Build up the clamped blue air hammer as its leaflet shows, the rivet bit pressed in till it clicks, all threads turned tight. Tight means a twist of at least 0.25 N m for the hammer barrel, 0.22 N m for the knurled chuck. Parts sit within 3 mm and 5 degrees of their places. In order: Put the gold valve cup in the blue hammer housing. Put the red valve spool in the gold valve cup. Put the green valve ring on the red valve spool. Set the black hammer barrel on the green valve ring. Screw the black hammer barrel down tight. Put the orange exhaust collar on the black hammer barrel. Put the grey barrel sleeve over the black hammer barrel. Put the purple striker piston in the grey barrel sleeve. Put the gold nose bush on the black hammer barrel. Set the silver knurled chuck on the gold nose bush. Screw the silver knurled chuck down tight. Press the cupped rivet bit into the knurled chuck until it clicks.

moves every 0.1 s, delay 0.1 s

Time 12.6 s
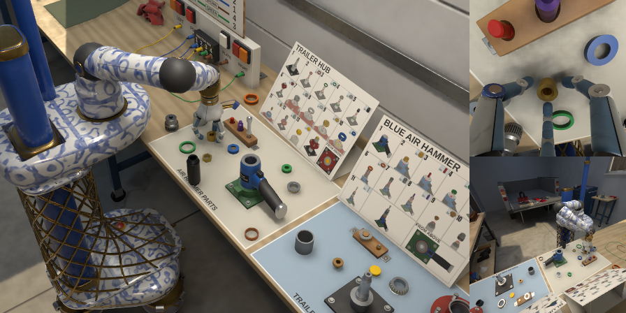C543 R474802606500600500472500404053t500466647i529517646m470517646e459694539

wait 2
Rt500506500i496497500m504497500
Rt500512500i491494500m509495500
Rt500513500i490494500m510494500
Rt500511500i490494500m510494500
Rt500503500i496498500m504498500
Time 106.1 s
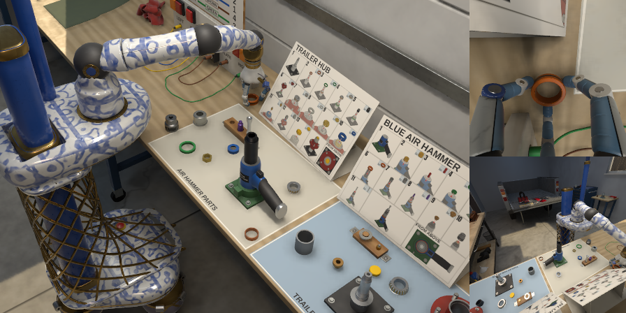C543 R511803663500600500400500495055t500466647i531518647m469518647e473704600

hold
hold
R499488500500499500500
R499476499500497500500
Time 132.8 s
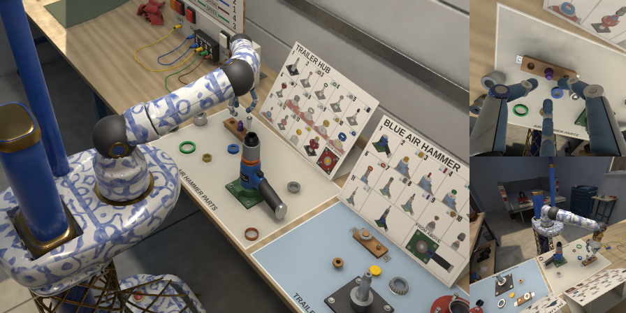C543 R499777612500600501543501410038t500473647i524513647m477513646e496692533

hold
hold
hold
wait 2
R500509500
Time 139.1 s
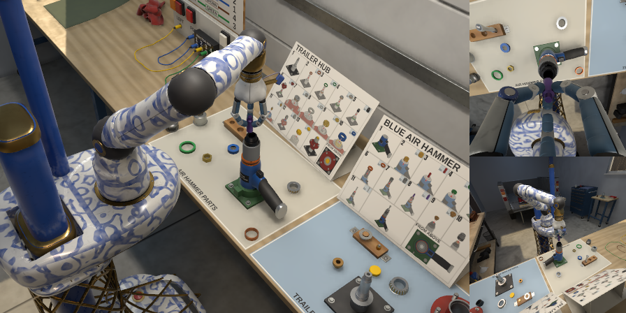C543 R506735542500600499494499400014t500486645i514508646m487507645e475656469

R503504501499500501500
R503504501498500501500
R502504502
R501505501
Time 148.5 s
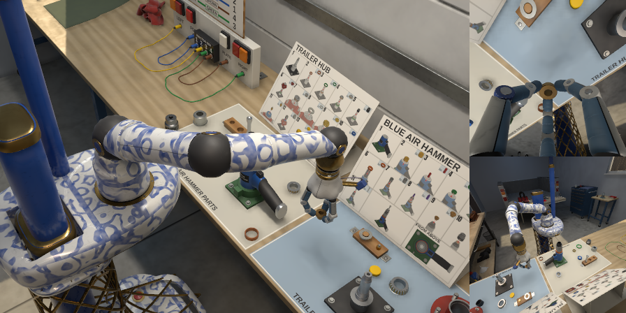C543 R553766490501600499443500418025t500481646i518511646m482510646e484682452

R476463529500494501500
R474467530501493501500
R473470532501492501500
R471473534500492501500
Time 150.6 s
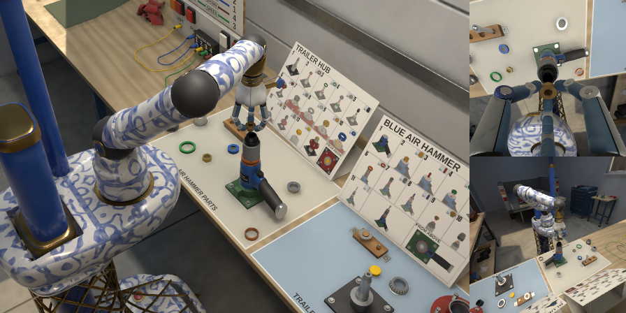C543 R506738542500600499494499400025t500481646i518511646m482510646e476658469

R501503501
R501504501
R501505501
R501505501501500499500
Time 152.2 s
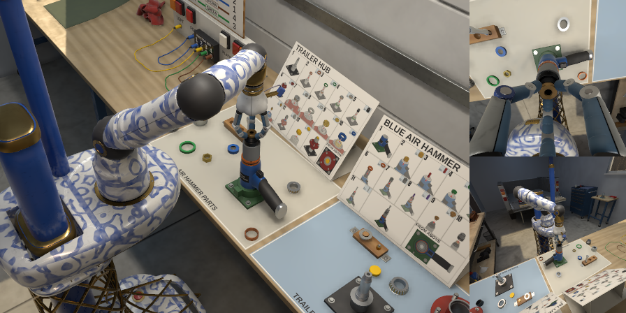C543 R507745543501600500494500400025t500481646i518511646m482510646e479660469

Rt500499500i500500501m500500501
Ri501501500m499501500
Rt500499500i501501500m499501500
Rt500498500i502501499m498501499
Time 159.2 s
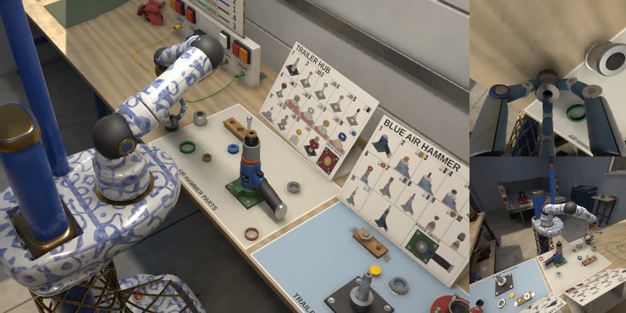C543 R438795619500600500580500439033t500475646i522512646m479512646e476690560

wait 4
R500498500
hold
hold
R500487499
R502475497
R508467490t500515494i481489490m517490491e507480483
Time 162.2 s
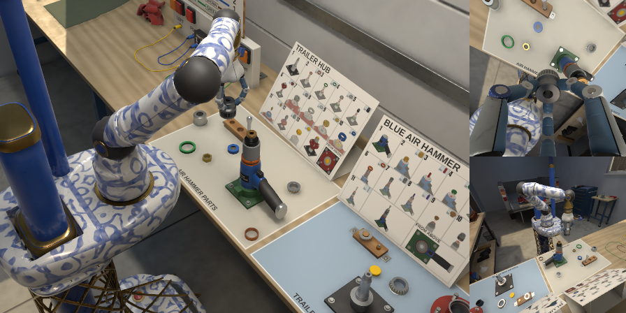C543 R492729555500600501557500418033t500476646i522512646m480512646e477655476

R529498464499509499500
R523498472499507499500m522486487
R516499480499505500500
R509499489
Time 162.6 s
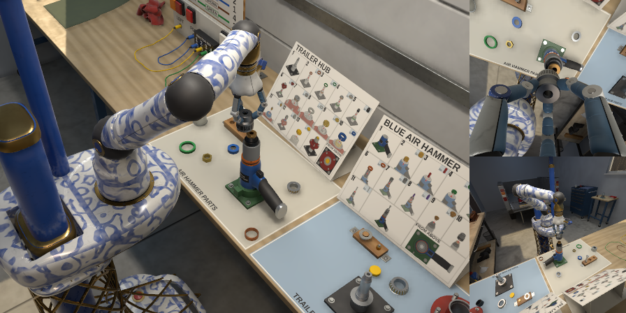C543 R503729541500600501547500412033t500476646i522512646m480512646e474657465

hold
hold
hold
hold
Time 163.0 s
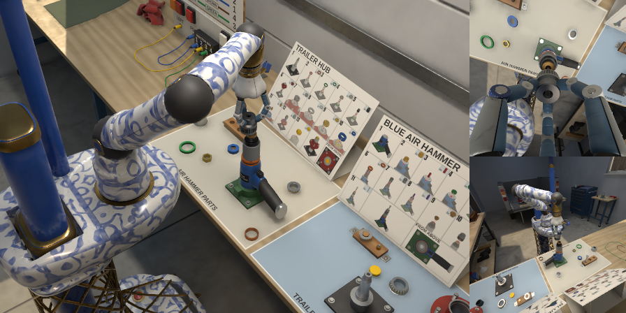C543 R505729539500600500546500411033t500476646i522512646m480512646e474658464

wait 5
R500499501
hold
hold
hold
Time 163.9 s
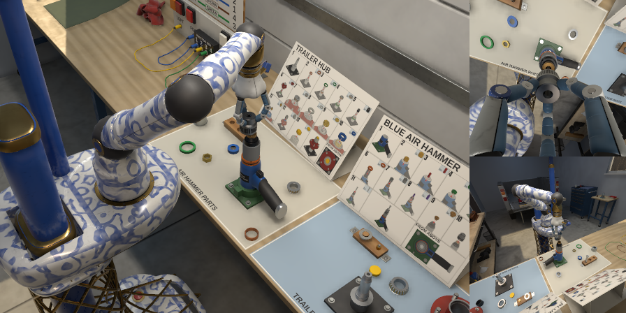C543 R505729540500600500546500411033t500476646i522512646m480512646e474658464

hold
R500500501
R501502502501501500500
R502502503
R503502503500500499500
R502503503
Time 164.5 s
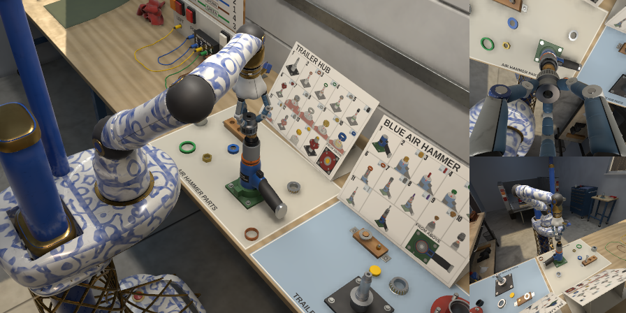C543 R505730540500600501545500411033t500476646i522512646m480512646e474658465

R502503503501500500500
R502502503
R502502503
R502502503500500499500
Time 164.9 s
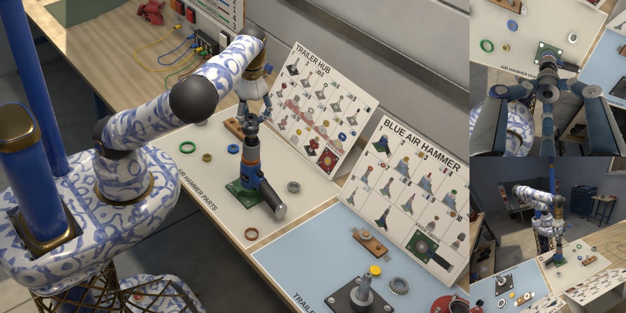C543 R506732542501600501545501411033t500476646i522512646m480512646e476659466

R502502502
R500503501
R500504500501500500500
R500504500
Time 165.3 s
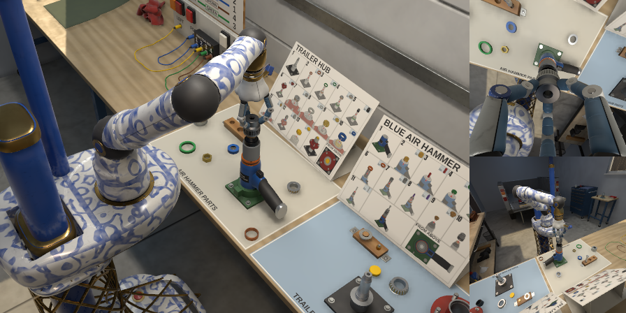C543 R507734543502600501545500411033t500476646i522512646m480512646e477659467

R499504500
R499504500
R500504500
R500503500
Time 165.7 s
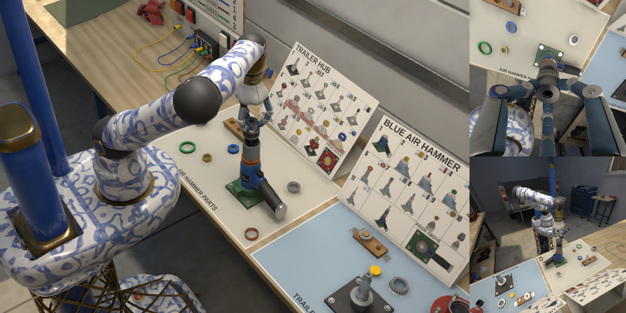C543 R507737543501600502545501411033t500476646i522512646m480512646e477660466

R500503500
R499504500
R499498500i474485484m521485488
hold
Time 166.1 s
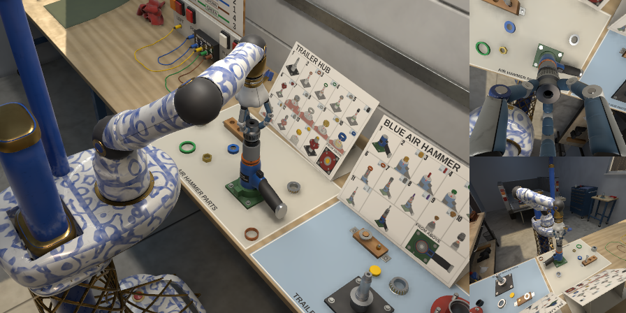C543 R507738543502600502545501411033t500476645i522513646m480512645e478660466

hold
hold
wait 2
R499499500500522501500
R499499500501544501500t501517492i477486486m519487489
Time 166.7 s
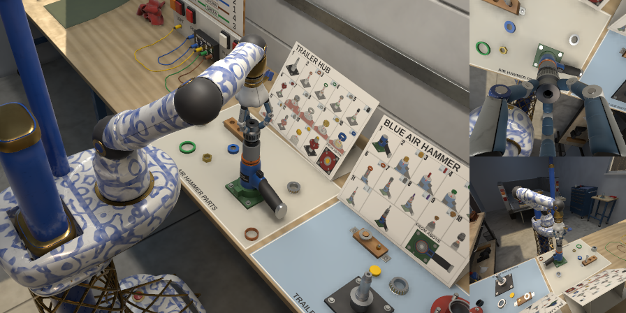C543 R507738543501600502545501411033t500476645i522513646m480512645e478660466

R499499500501552501500t501516493i478487488m518488491
R499499500501553501500t501515493i479487488m516488491
R499499500501553501500t501515494i479488489m515489492
R499499500502553501500i480489489
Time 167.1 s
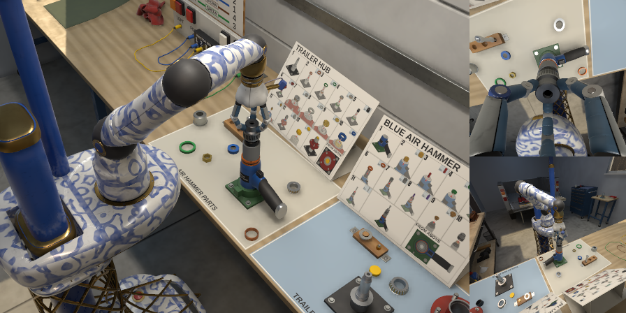C543 R507738543501600501484502401033t500475646i522512646m480512645e471651472

R499499500502552501500t501515494m514490493
R499499500501552501500i481490490
R499499500501552501500t501515494
R499499500501552501500e489491514
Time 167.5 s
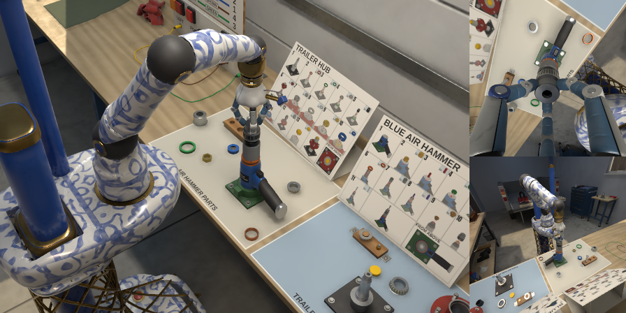C543 R507738543502600502412502452033t500474646i521511646m479511646e463643480

R499499500501552501500e497498504
R499499500502552502500i483491491m514492493e501500499
R499499499502552502500e500499501
R499499499501552501500e499499501
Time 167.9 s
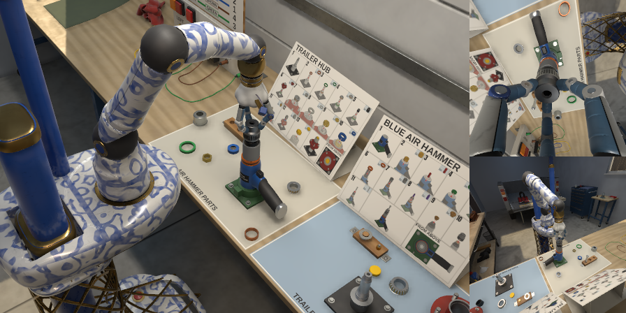C543 R507738543502600502404501530033t500474646i521511645m478511646e460641484

R499499500501552501500e499500502
R499499499501552502500e500500501
R499499499501552502500i485489492m516491493e501500500
R499499500502552501500e496497505
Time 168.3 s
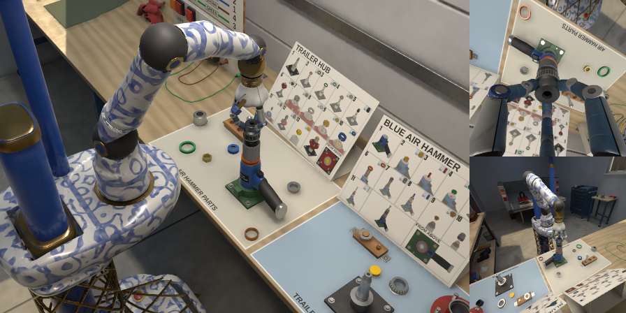C543 R507738543502600502446500584033t500475646i520512645m478511646e460640484

R499499500502552501500
R498500500501549501500
R498499500501530501500m517491491
R498499499501510501500
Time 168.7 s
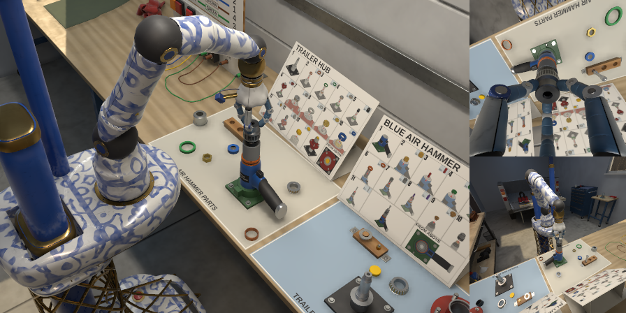C543 R507738543502600501531498595033t500475646i520513646m478512646e456638489

hold
hold
R499498500500500500500
hold
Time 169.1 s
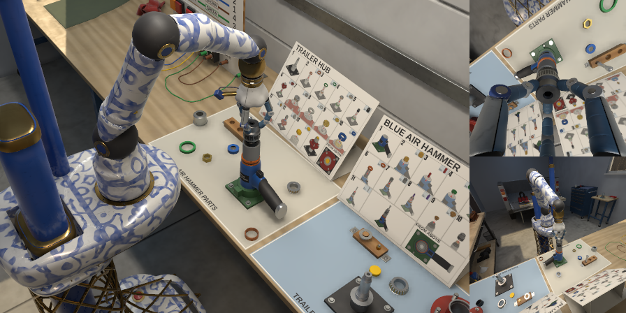C543 R507738543502600502540498592033t500476646i521513646m478513646e456637490

hold
hold
R499498500500500500500
hold
hold
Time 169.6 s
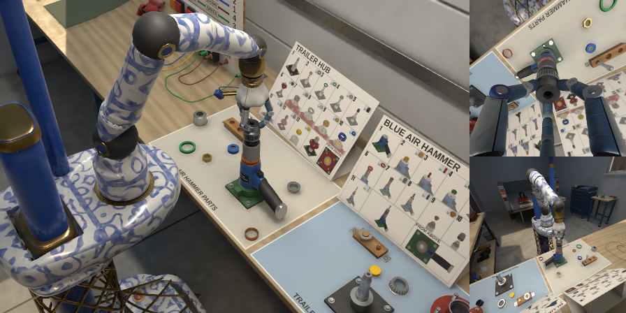C543 R507738543501600502541498591033t500476646i521513646m478512646e456637490

hold
Rt500512495m516490493
R499500500500498500500t500506498i492494497m508495497
R498501500500497500500t500499500i500500501m500501500
Ri501500500m499501500
R499501500500495500500t500498500i502500500m499501500
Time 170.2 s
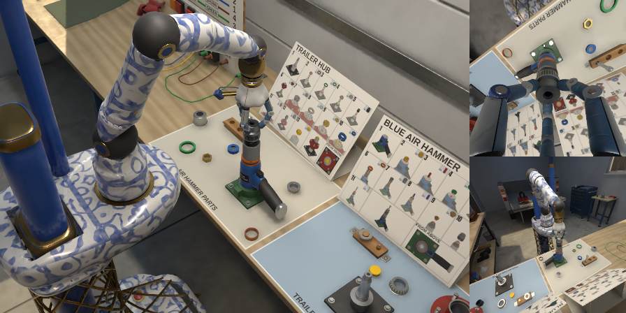C543 R507738543501600502540498592036t500475646i521514647m476513647e456637490

R499501500500476500500t500498500i502500500m499501500
R500500500499455499500t500497500i503501500m499501500
R500499500499447499500t500497500i503502500m499502499e514510481
R500499500499446499500m498501499
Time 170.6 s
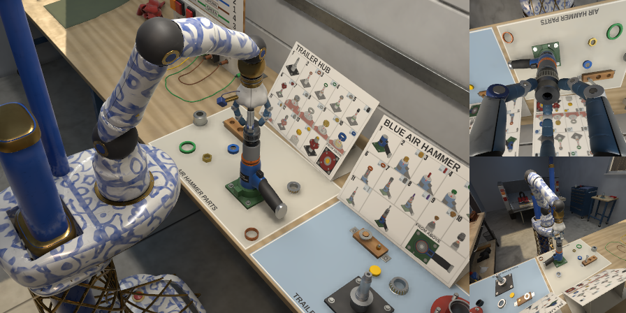C543 R507738543501600502505498600040t500473646i523514646m475514647e458639487

R500500500499446498500i502501500
R500500500499447498500t500498500i502501500m499501500e517517478
R500500500499447499500
R501500499499446499500t500498501
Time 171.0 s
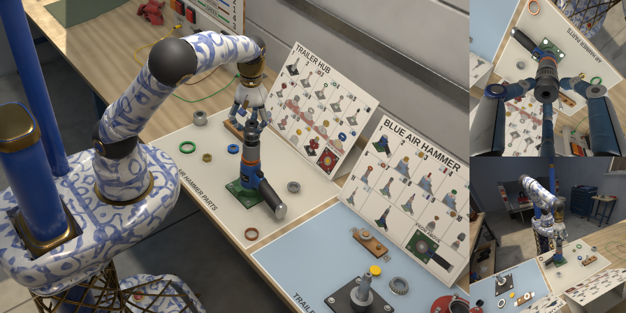C543 R507738543502600502423500564046t500470646i526516646m473516646e465645478

R500500500499446498500i501500500
R499500500498447498500e518522484
R500500500498447499500
R501500500499447499500
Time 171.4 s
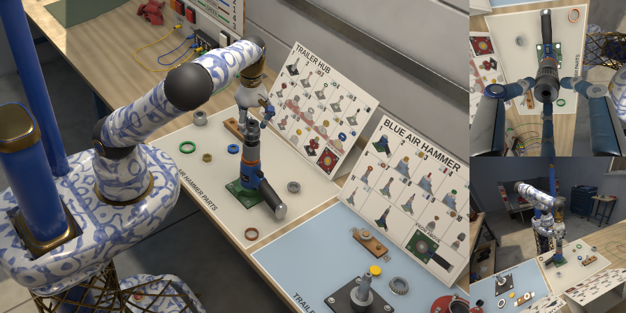C543 R507738543502600502401502486047t500468647i527516646m473516646e473654470

R500500500499447499500
R499500500499446498500e516524490
R500500501499446498500
R500500500498446499500
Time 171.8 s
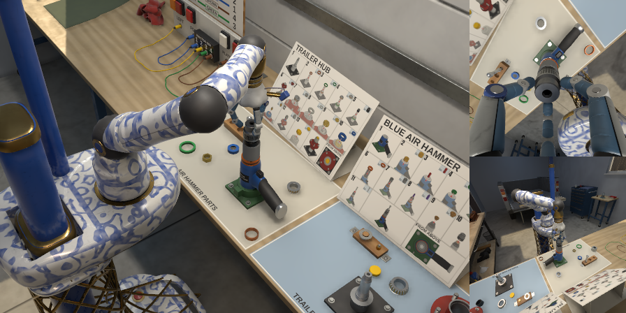C543 R507738543502600502443503418047t500468647i527516647m473516646e481664464

R500500500498447499500e514524495
R500500500499447499500
R500501500499446499500
R500501500499446498500e511522498
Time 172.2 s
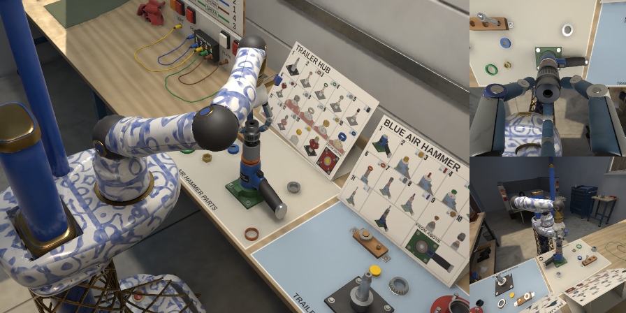C543 R507738543501600502522502403047t500468647i527516647m473516646e487675462

R500500500499446498500
R500500500498446499500e510521500
R499500500498447499500
R500500500499447499500e509521501
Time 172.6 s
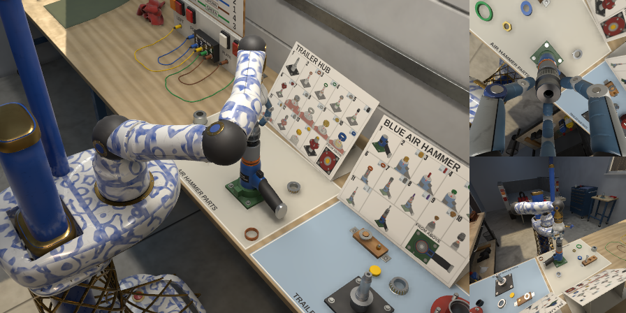C543 R507738543501600502582500442047t500468647i527516647m473516646e491684462

R500500500499446498500
R500500500499446498500e502505501
R499500500498446499500
R500500500498446499500t500503500i498499500m501499501e499495501
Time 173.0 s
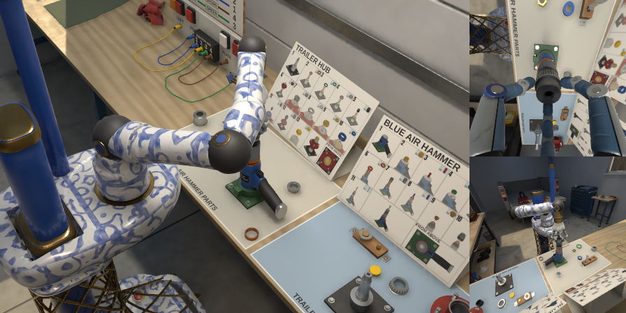C543 R507738543502600502598498521047t500468647i527516647m473516646e494691462

R501500500499446498500t500509500i493496500m506496501
R500500500499450498500t500504500i498498500m502498500
R499500500499470499500t500505498i493496498m507496498
Rt500509496i488493495m513493494
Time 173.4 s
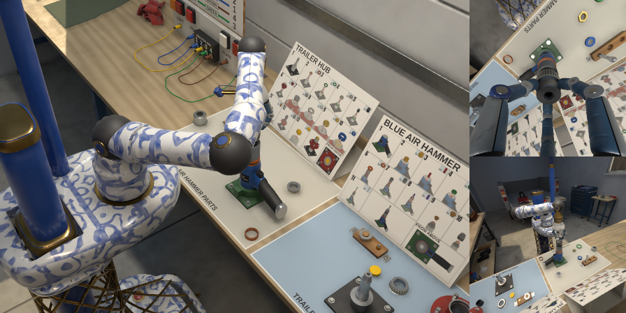C543 R507738543502600502548498588038t500474647i524514647m476514647e494692462

Rt500514494i482490491m519490491
R500499500500504500500t500508497i489493495m513493494
R500499500501523501500m513493495
R500499500501544502500e495487498
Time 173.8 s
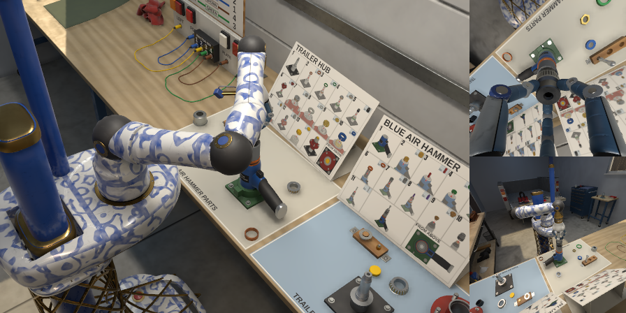C543 R507739543502600502552498586034t500476645i522512646m477513646e494692462

R500499500501553502500t500508497i487494495
R500499500501554501500t500509497i485493494m514491494
R499499500501554501500t500511496i483493493m515490493e491481499
R500499500502554501500t500512495i482492492m516490492
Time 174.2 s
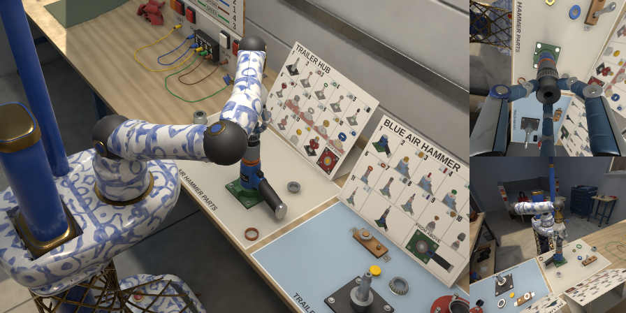C543 R507739543502600501597498523034t500476645i522512646m478513646e491685462

R500499499502554501500
R499499499501554501500
R500499499501554502500e490480502
R500499499502554502500i481493492m514489493
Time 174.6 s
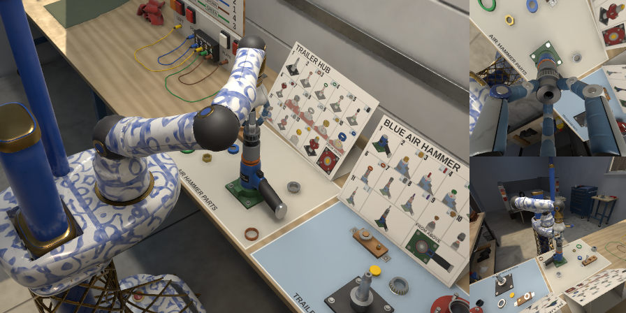C543 R507739543502600501583499444033t500477645i523511646m479513645e487675462

R499499499502553501500
R499499499501553501500
R499499499501554501500
R499499499502554501500e485478508
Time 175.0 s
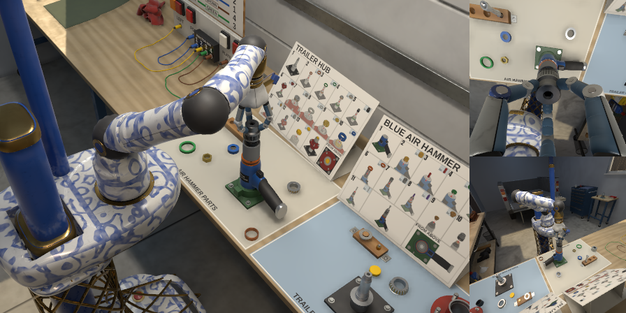C543 R507739543501600501515501401033t500476646i522511646m478512645e482665465

R498499499502554501500
R498499499502554502500
R498499500501554502500
R498499500501554501500
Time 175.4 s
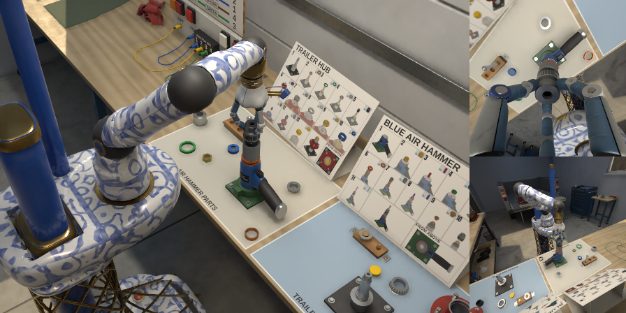C543 R507739543502600502445502416033t500475646i522511646m478511645e475655469

R498499500501554501500i482495492
R498499500502553501500
R498499500502554501500e483484517
R498499501501554501500
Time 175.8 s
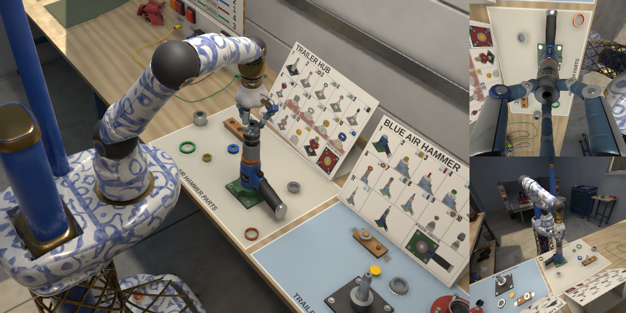C543 R507739543502600501401502484033t500475646i521511645m477511646e466646477

R499499501501553502500t500514494i484495493m516493493
R499499501502553501500e490491512
R499499500502554501500e496497503
R499499500502554501500e500500500
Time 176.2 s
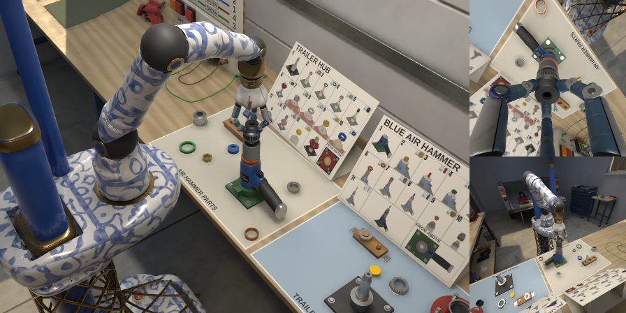C543 R507739543502600502428500570033t500475646i520512645m477511646e461640484

R499499501501554501500i485493494m517492493e499500501
R499499501501554502500e496497506
R499499501501554502500
R499500500501550501500
